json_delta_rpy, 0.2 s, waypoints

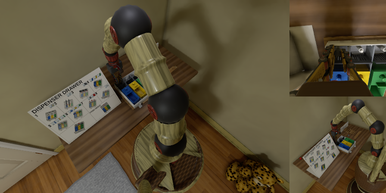R 575 -84 79, -6 4 -100, 0 -100 -4, 18. Base. Camera 20 148 860, 37 -32 -87, -66 -75 0

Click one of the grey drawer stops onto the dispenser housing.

{"arm": {"position": {"x": -0.1, "y": 0.3, "z": -3.7}, "rotation": {"roll": 0.2, "pitch": 0.1, "yaw": 0.1}, "grip": 0.00}, "base": {"forward": 0.2, "left": 0.1, "turn_left": 0.0}}
